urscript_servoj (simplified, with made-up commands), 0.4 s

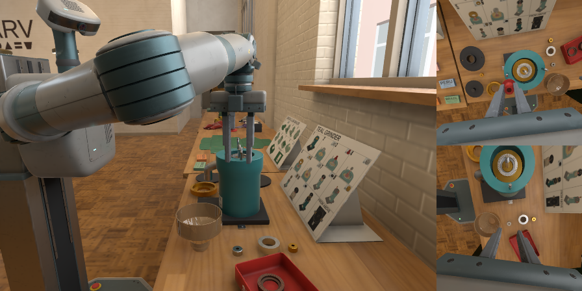R joints 102 39 -84 109 103 -99 -3, 554 -182 257, 0 0 -100, 97 -26 0, 42. L joints 120 24 -102 103 -63 85 -105, 546 69 301, -1 1 -100, 1 -100 -1, 24. Torso joints 604. Base. Camera 508 -823 449, -1 97 -24, 100 0 -2
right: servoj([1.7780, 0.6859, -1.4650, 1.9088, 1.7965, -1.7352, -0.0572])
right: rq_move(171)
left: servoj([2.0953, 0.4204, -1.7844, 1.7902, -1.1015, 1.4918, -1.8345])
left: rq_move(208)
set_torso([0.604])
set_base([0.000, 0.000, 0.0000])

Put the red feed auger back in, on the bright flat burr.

right: servoj([1.6005, 0.7702, -1.4797, 1.9856, 1.6306, -1.6644, -0.9449])
left: servoj([2.0366, 0.2789, -1.7816, 1.6577, -1.1334, 1.4662, -1.8245])
left: rq_move(225)
set_base([0.000, 0.000, -0.0001])
